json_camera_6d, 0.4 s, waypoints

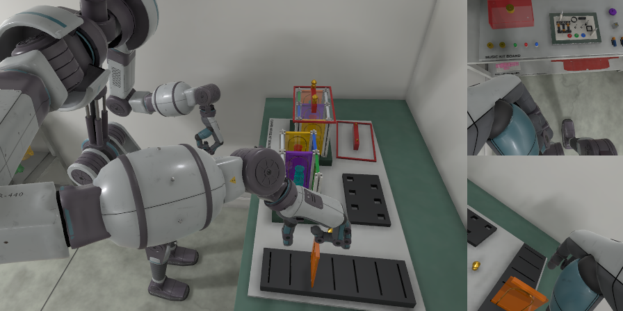R 179 185 689, 12 77 62, 98 1 -19, 68, tips 22 -2 153, 21 118 154, 8 55 93. L -138 -2 1333, -58 80 15, -76 -46 -46, 0, tips 30 -55 100, 26 -60 154, 8 -54 93. Base. Camera 1635, -7 -75 -65
{"right": {"position": [0.179, 0.185, 0.689], "rotation": [0.151, -0.636, 0.757, 0.981, 0.005, -0.191], "gripper": 0.068, "thumb": [0.022, -0.002, 0.153], "index": [0.021, 0.118, 0.154], "middle": [0.008, 0.055, 0.093]}, "left": {"position": [-0.138, -0.002, 1.333], "rotation": [0.297, 0.383, -0.875, -0.757, -0.465, -0.460], "gripper": 0.000, "thumb": [0.030, -0.055, 0.100], "index": [0.026, -0.060, 0.154], "middle": [0.008, -0.054, 0.093]}, "base": [0.000, 0.000, 0.000]}

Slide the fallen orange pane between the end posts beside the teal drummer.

{"right": {"position": [0.179, 0.187, 0.688], "rotation": [0.192, -0.654, 0.732, 0.974, 0.037, -0.222], "gripper": 0.069, "thumb": [0.022, -0.002, 0.153], "index": [0.022, 0.119, 0.154], "middle": [0.008, 0.055, 0.093]}, "left": {"position": [-0.139, -0.002, 1.333], "rotation": [0.290, 0.384, -0.877, -0.765, -0.457, -0.454], "gripper": 0.000, "thumb": [0.030, -0.055, 0.099], "index": [0.025, -0.060, 0.154], "middle": [0.008, -0.055, 0.093]}, "base": [0.000, 0.000, 0.000]}
